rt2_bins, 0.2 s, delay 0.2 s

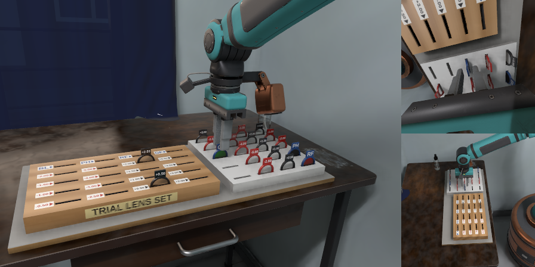R 650 -1 70, 0 0 -100, 100 1 0, 22. Camera 68 317 338, 85 -39 -35, -40 -92 4

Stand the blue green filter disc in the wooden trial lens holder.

0 128 128 129 128 128 128 255
